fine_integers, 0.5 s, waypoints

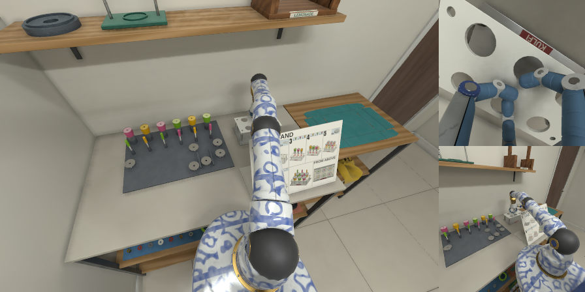R 682 -251 86, -2 -15 -99, -2 99 -15, 14, tips 0 0 127, 23 6 131, -21 5 131. Base. Head -14 50. Camera 15 133 764, 62 -15 -77, -23 -97 0
68180,-25064,8573,335,-31149,2404,1401,0,28,12673,2250,628,13129,-2082,483,13135,0,0,0,-2367,8775

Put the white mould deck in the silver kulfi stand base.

68153,-24987,7315,460,-31223,2451,78,0,-125,12804,848,476,12388,-676,364,12414,4,1,-1,-2421,8721
